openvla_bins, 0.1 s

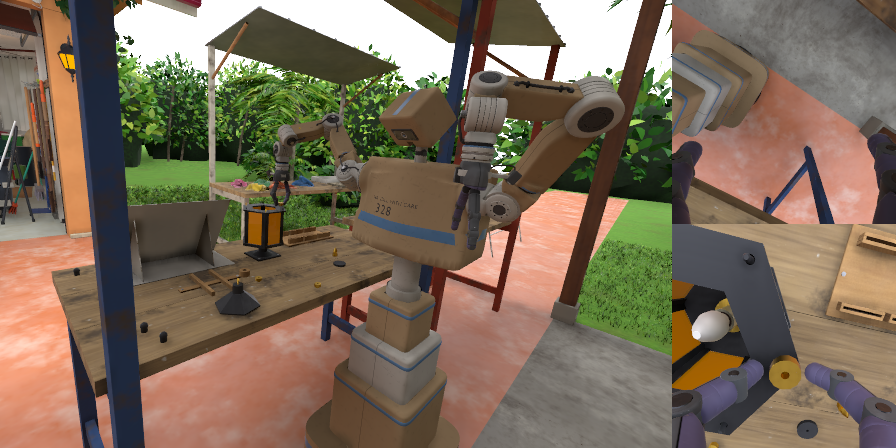R -253 -99 1456, -8 97 24, 55 -15 82, 32, tips 0 -25 146, 0 24 146. L 266 18 672, -9 97 24, -15 22 -96, 126, tips 0 75 146, 0 -74 147. Base. Camera 515, 9 -97 -24

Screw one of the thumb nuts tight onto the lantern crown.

128 128 129 132 83 118 54 128 131 128 128 125 128 128 128 128 128 128 128 255 128 128 128 128 128 128 128 128 128
